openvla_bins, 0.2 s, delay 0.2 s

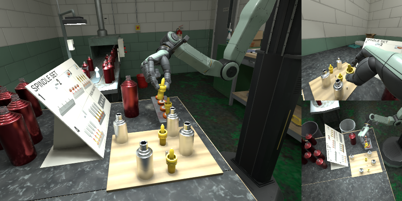R 37 -55 614, 18 94 -27, -82 -1 -57, 13, tips 20 32 148, 21 76 150, 8 54 76, -13 51 68. Base. Camera 391, -4 -91 -41

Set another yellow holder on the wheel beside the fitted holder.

133 127 164 131 136 123 1 128 128 128 128 128 128 128 128 128 128 128 128 128 128 128
